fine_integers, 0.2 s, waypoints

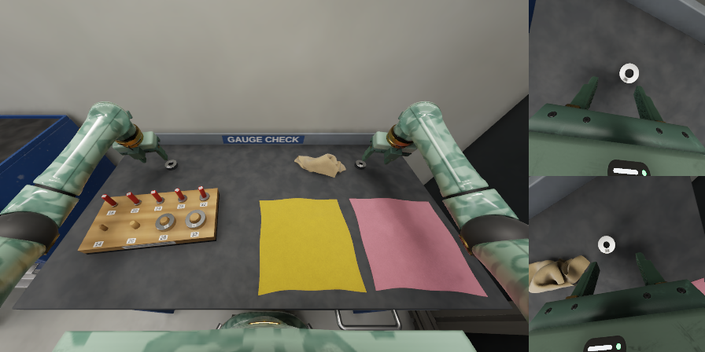R 605 -401 901, 29 -6 -95, -21 -98 0, 65. L 612 397 901, 31 5 -95, 17 -99 0, 64. Base. Head 0 50. Camera 153 0 1345, 64 0 -77, 0 -100 0
60536,-40075,90124,30590,-3329,4690,6504,61215,39727,90103,-30649,-2596,-4992,6426,0,0,0,-11,8714

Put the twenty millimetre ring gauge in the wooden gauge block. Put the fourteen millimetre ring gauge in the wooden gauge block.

63524,-39462,87832,30354,-3157,5626,6205,62790,38229,87643,-30702,-2459,-4715,6426,-2,5,-1,-23,8721
